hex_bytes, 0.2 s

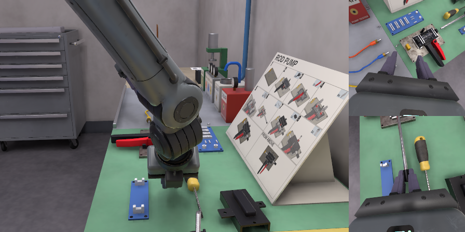R -9 348 631, -5 77 64, 100 0 8, 14. L -97 253 1075, 53 77 -37, -58 0 -82, 52. Base. Camera 388, 0 31 95, 100 0 0

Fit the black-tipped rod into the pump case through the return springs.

812834896800800800FFF80080080080080080072F800800800
